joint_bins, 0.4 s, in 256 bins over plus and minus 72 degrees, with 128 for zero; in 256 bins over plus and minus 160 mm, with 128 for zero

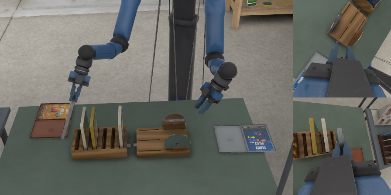R joints 4 32 86 1 -75 -34, 756 -257 251, 68 -3 -73, 36 -86 37, 13. L joints 23 20 102 33 -109 -48, 568 293 205, 33 -42 -84, -66 -74 12, 28. Torso joints 703. Base. Camera 1838 559 1303, -72 -30 -63, -37 93 -2

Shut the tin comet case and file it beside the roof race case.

128 128 128 128 128 128 3 128 128 128 128 128 128 76 128 146 123 130
